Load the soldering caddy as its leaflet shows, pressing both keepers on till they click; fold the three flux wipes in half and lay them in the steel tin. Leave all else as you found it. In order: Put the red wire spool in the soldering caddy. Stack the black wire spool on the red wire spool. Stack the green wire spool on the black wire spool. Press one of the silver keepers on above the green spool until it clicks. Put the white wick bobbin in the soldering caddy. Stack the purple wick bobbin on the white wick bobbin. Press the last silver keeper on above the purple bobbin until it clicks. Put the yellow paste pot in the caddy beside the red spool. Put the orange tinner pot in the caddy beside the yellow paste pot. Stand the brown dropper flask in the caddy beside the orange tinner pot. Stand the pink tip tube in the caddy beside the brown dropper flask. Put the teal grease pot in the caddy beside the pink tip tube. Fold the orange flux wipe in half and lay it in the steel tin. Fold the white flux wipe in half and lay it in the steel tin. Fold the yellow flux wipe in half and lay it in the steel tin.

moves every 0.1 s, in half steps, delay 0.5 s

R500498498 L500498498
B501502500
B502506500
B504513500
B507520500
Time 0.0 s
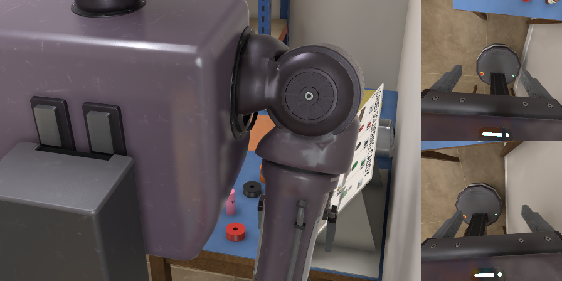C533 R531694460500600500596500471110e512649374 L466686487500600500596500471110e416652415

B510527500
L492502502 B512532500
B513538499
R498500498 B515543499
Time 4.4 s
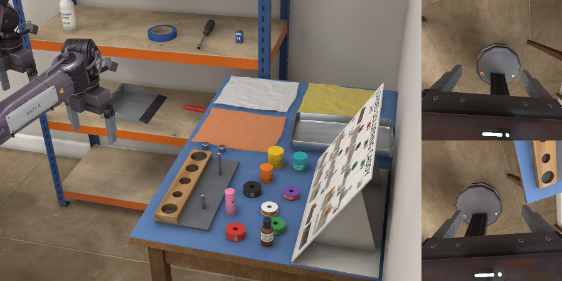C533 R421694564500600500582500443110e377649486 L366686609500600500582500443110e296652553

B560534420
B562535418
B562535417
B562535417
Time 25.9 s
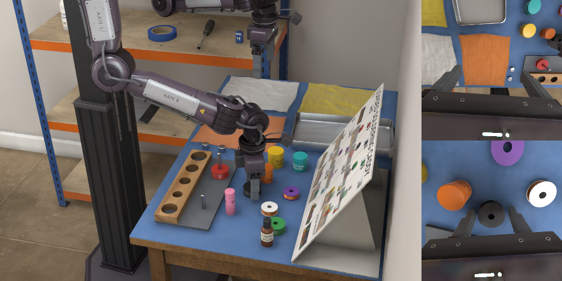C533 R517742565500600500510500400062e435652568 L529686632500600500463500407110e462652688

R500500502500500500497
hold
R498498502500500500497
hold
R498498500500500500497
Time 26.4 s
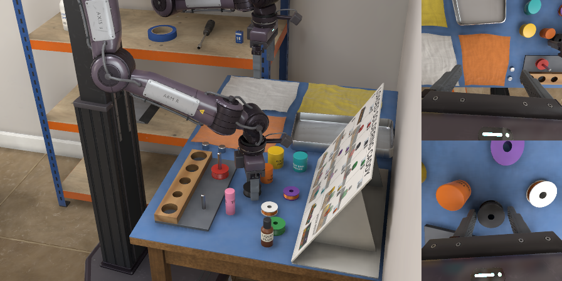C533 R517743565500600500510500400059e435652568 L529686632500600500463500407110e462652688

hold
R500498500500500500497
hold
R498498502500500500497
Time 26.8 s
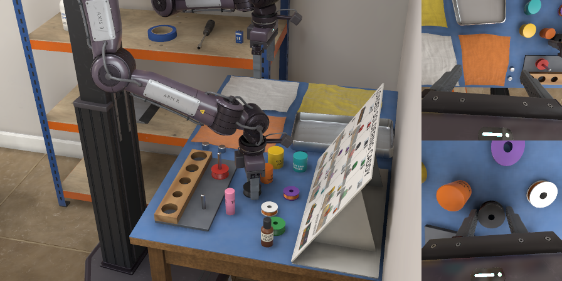C533 R517743565500600500510500400053e436652568 L529686632500600500463500407110e462652688

hold
hold
hold
hold
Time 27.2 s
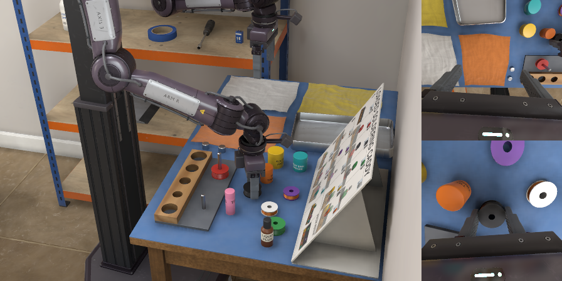C533 R517743565500600500510500400047e436652568 L529686632500600500463500407110e462652688

R500492500
R500484500
R498470502
R498456502
R498440502
R498430502
R496428504
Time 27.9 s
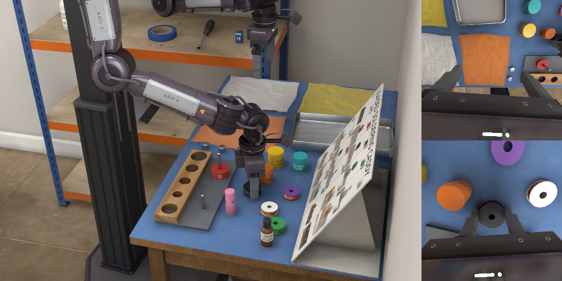C533 R517742565500600500510500400047e436652569 L529686632500600500463500407110e462652688

R492434506498504500500
R473456521498514500500
R456478536500522500500
R446492547500528500500
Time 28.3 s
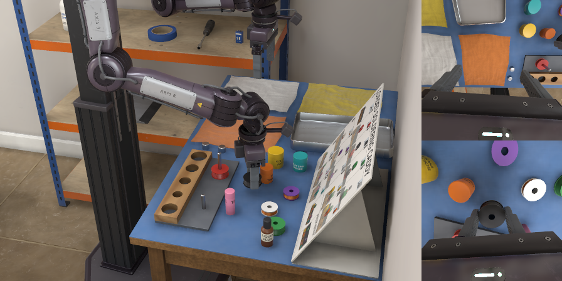C533 R517733565500600500510500400047e433652571 L529686632500600500463500407110e462652688

R442498549500530500500
R440500549500530500500
R444502547500528500500
R458508536500522500500
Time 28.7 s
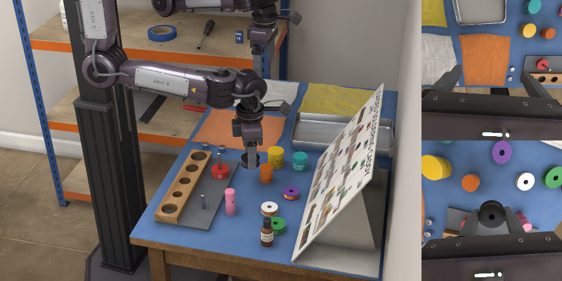C533 R515720567500600500505500400047e428653578 L529686632500600500463500407110e462652688

R471512523500514500500
R487514513502508500500
R494514504
R498508502
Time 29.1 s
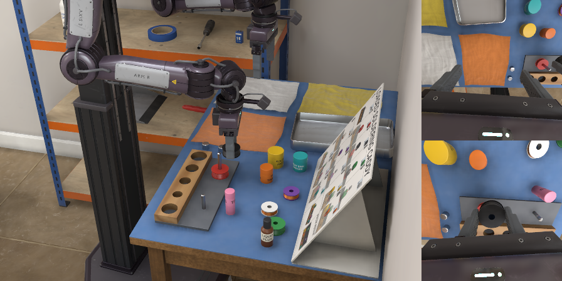C533 R503719578500600500483500401047e414651579 L529686632500600500463500407110e462652688

hold
hold
hold
R498500500
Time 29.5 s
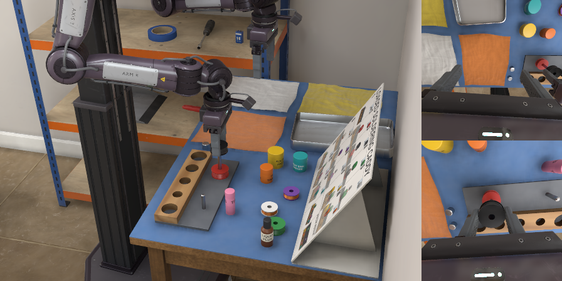C533 R496721583500600500471500404047e408649577 L529686632500600500463500407110e462652688

R498502500
R498504502
R500504502
R498506500
R498508500
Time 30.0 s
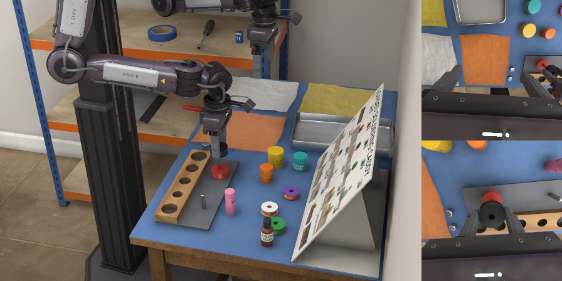C533 R496722584500600500471501404047e408649577 L529686632500600500463500407110e462652688

R498512502
R498516502
R498518500
R498522500
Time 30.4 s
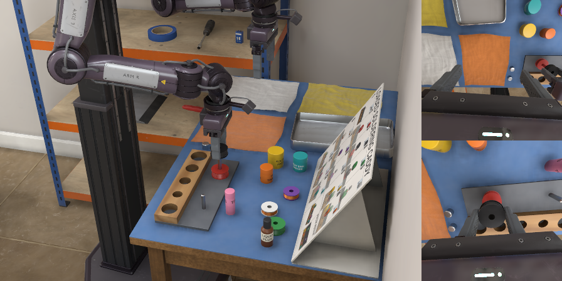C533 R496723584500600500471501404047e408649577 L529686632500600500463500407110e462652688

R498524500
R498522502
R498520502
R498518500
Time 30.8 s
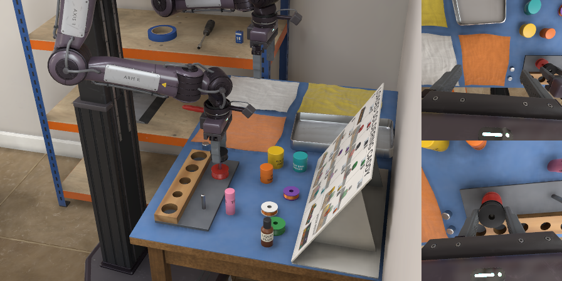C533 R496727584500600500471501404047e409649576 L529686632500600500463500407110e462652688

R498516500e511502487
R498512502e509502488
R498508502e506502496
R498504502e504500500
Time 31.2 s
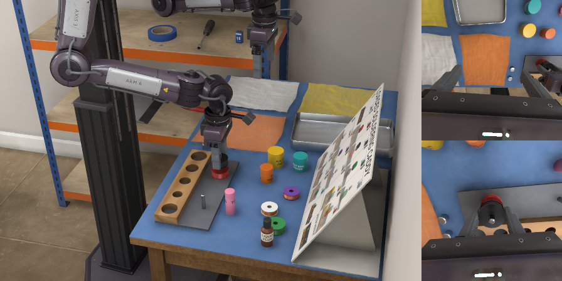C533 R496732584500600500471500404047e410649574 L529686632500600500463500407110e462652688

R498504500e504500500
Re504500502
hold
hold
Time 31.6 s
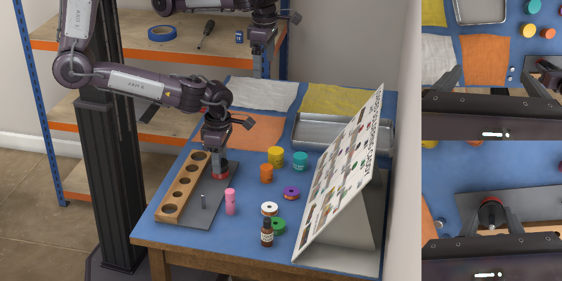C533 R496735584500600500471500404047e412650572 L529686632500600500463500407110e462652688

R498502500
R498500500498500500513
hold
R498500500500500500500
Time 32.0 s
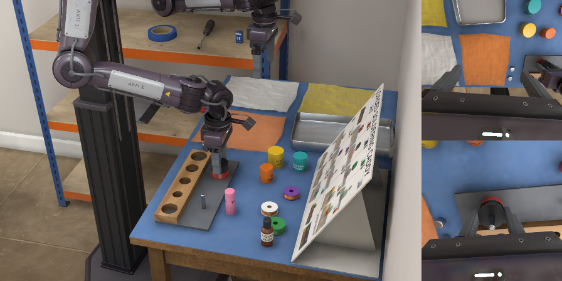C533 R496735584500600500471500404047e412650572 L529686632500600500463500407110e462652688

hold
hold
hold
R500490502
R500478502
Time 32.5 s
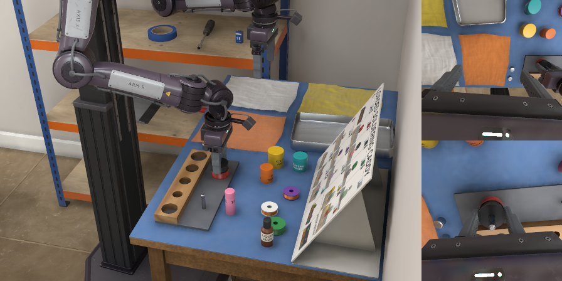C533 R496735584500600500471500404051e412650572 L529686632500600500463500407110e462652688

R498462500
R498448500
R500440498500502500500
R506442490500506500500
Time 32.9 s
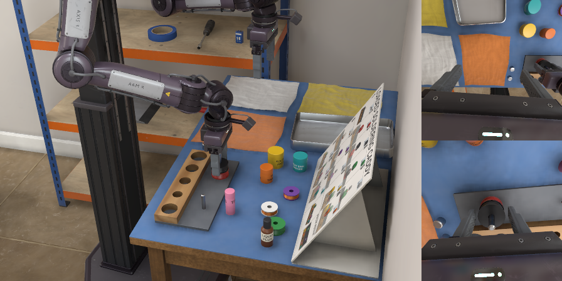C533 R496735583500600500471500404060e412650572 L529686632500600500463500407110e462652688

R517462471500514500500
R528482455500524500500
R531492446500530502500
R535496442500530500500
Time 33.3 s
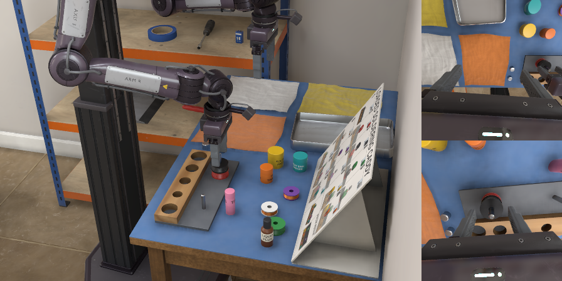C533 R496726583500600500471500404060e410649574 L529686632500600500463500407110e462652688

R535498442498530500500
R533500442498532500500
R533500440500532500500
R535498440500530500500
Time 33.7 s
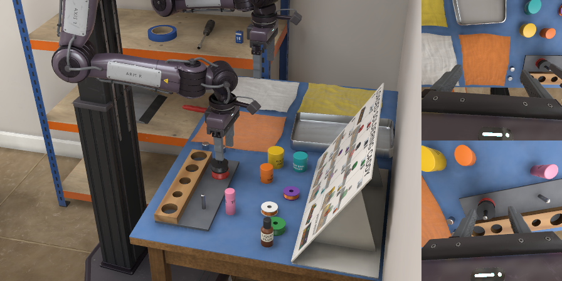C533 R501719576500600500458500409060e411650580 L529686632500600500463500407110e462652688

R535498442500530500500
R535498442498532498500
R533498440498532498500
R533498440500530500500
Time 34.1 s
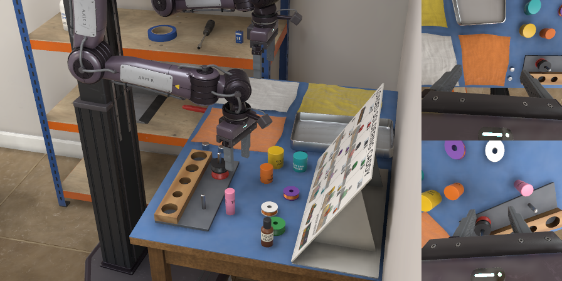C533 R508719563500600500438500422060e420652582 L529686632500600500463500407110e462652688

R533498442500530500500
R535498442498532500500
R533500442498530500500
R531502446500528500500
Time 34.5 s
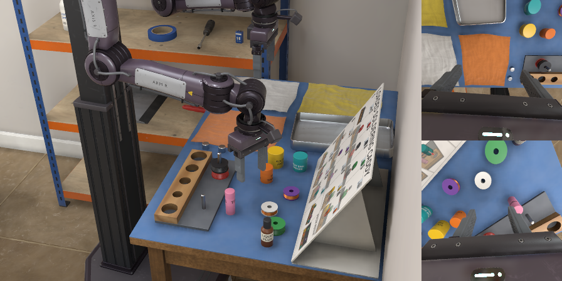C533 R517719549500600500421500439060e431653580 L529686632500600500463500407110e462652688

R524514461500522498500
R515524475498514498500
R504524490
R500518498
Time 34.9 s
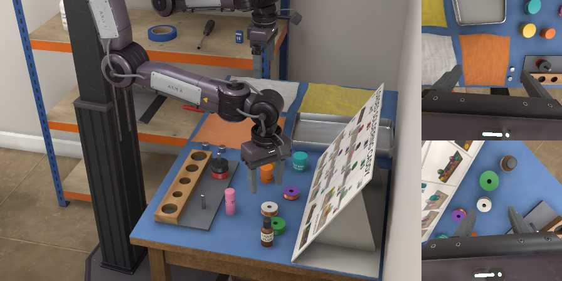C533 R525719536500600500409500459060e442652575 L529686632500600500463500407110e462652688

R498510502500500500500
hold
hold
hold
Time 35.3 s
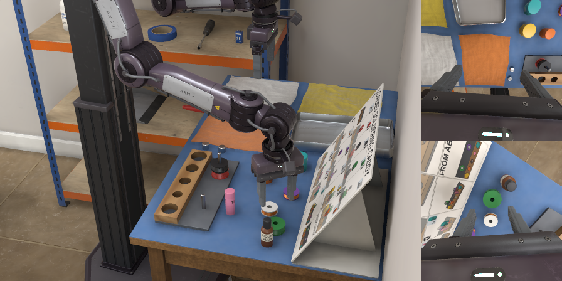C533 R529723528500600500404500473060e450649570 L529686631500600500463500407110e462652688

R498504502
R498512502
R498522502
R498532500
R498542500
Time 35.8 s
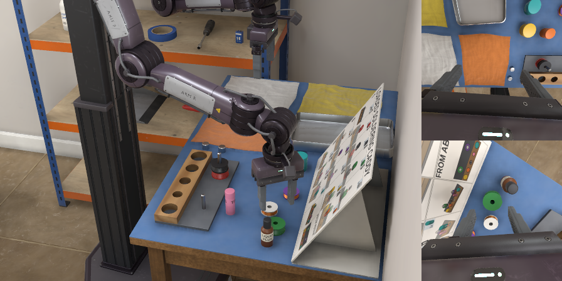C533 R529725528500600500404500473060e451649569 L529686632500600500463500407110e462652688

R498548502
R498544502
R498538500
R500524500
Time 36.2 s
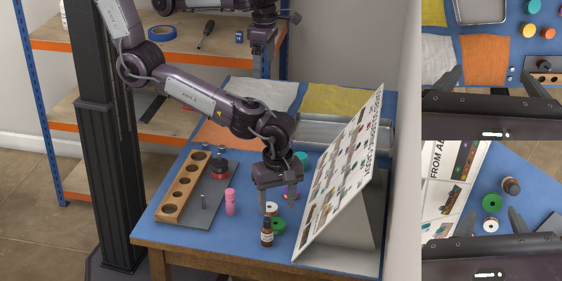C533 R529729528500600500404500473060e452649569 L529686632500600500463500407110e462652688

R498514502
hold
R498500502
R498498502500500500497
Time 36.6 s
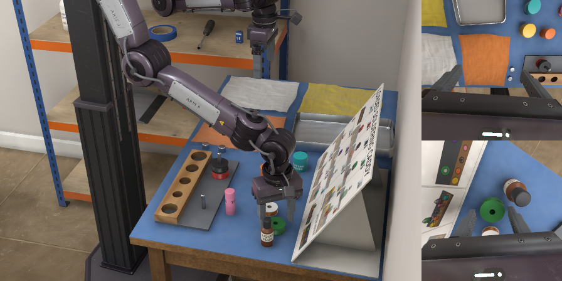C533 R529739528500600500404500473060e455647567 L529686632500600500463500407110e462652688

hold
hold
hold
hold
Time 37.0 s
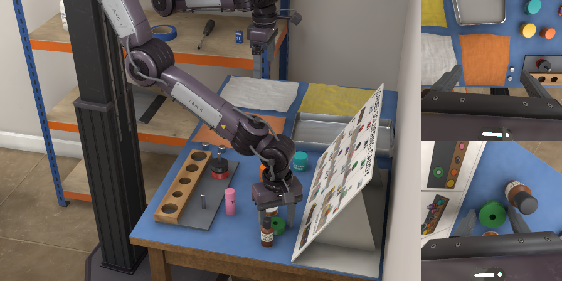C533 R529743528500600500404500473060e458646566 L529686632500600500463500407110e462652688

R498498502500500500497
hold
R498498502500500500497
hold
R498498502500500498497
hold
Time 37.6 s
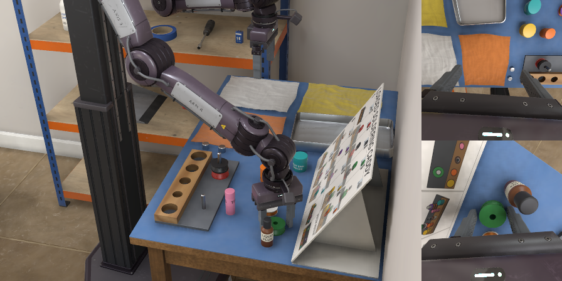C533 R529743528500600500404500473057e458646566 L529686632500600500463500407110e462652688

R498498502500500500497
hold
hold
R500498500500500500497
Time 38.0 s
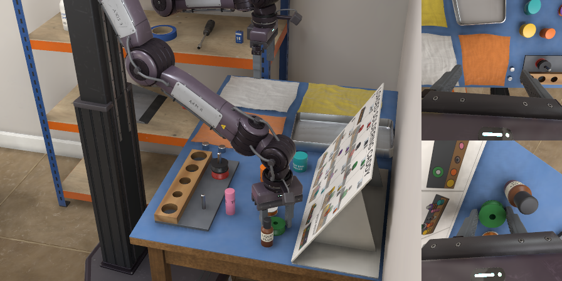C533 R529743528500600500404500473051e458646566 L529686632500600500463500407110e462652688

hold
R498498502
hold
hold
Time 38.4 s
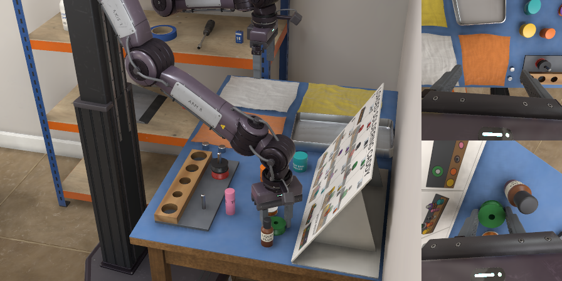C533 R529743528500600500404500473047e457646566 L529686632500600500463500407110e462652688

hold
hold
hold
hold
hold
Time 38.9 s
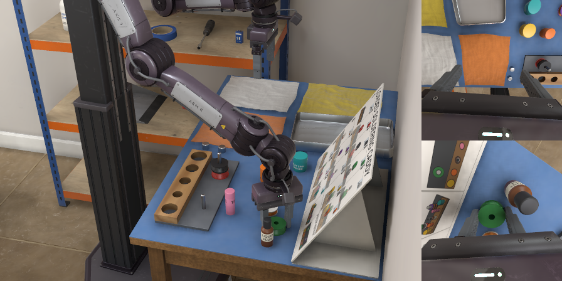C533 R529743528500600500404500473047e458646566 L529686632500600500463500407110e462652688

R498492502
R496482502
R498470502
R498460502
R498446502
R500434502
R498430502
R496432504
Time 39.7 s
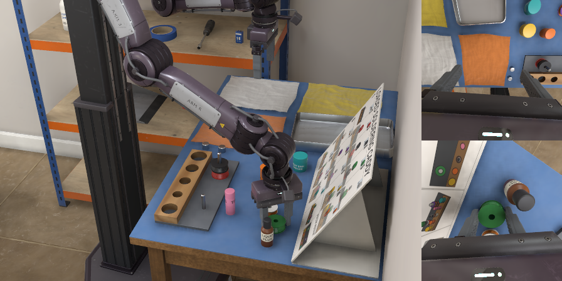C533 R529740528500600500404500473047e456647566 L529686632500600500463500407110e462652688

R491444516500492500500
R481462529500484500500
R474480543500478500500
R469494556500474500500
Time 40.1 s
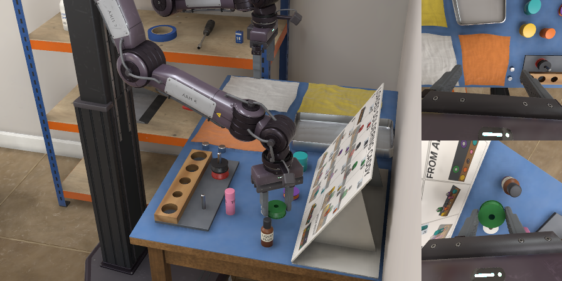C533 R529728528500600500404500473047e452649569 L529686632500600500463500407110e462652688

R463500560500472500500
R463500558500470500500
R465498558500470500500
R467498558500470500500
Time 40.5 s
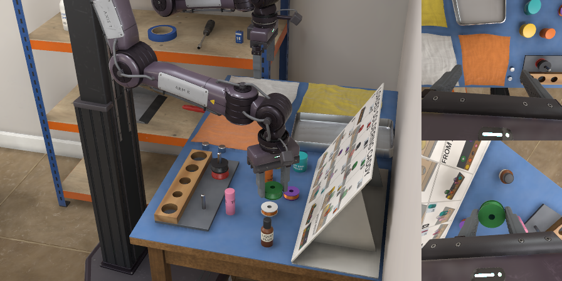C533 R526717532500600500406500465047e447651572 L529686632500600500463500407110e462652688

R465500558500470500500
R463500558500470500500
R465500558500470500500
R465498558500470500500
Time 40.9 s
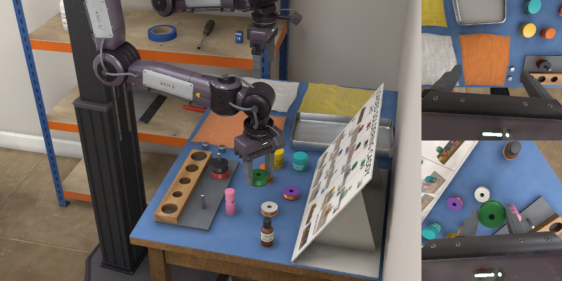C533 R519717545500600500416500445047e436652578 L529686632500600500463500407110e462652688

R465498558500470500500
R465500558500472502500
R465500556500472502500
R465500556500470500500
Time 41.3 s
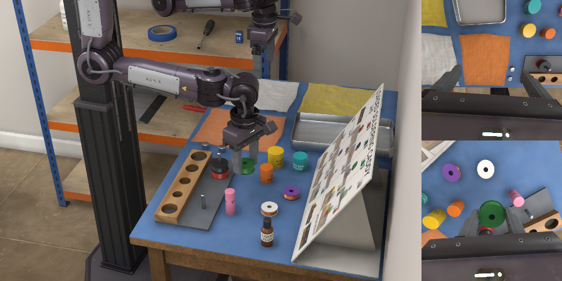C533 R511717558501600500431500427047e426652582 L529686632500600500463500407110e462652688

R465500556500472500500
R468502552502474500500
R478510537502482500500
R485516523500490500500
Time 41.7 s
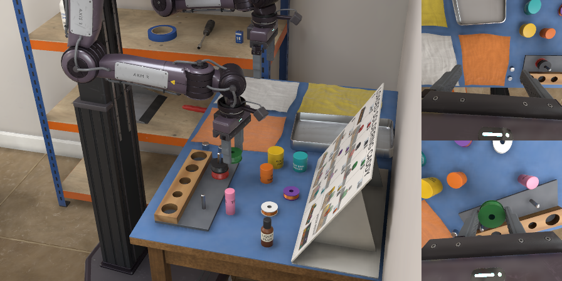C533 R504717571500600500449500414047e416651582 L529686632500600500463500407110e462652688

R492516510500494500500
R498514502
hold
hold
